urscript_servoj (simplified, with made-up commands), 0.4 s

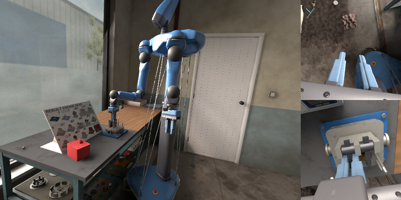R joints -17 -1 100 1 -99 67, 413 -114 123, -1 1 -100, -77 -63 0, 8. L joints 51 -8 125 -1 -107 144, 286 471 226, 11 14 -98, 26 -96 -11, 24. Torso joints 834. Base. Camera 811 1035 527, -55 -82 -17, -84 54 8
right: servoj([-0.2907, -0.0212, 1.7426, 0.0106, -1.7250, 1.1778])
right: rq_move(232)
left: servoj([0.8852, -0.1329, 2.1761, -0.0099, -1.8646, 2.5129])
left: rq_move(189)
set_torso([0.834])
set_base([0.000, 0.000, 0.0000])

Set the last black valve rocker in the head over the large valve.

right: rq_move(192)
set_base([0.000, 0.000, 0.0001])
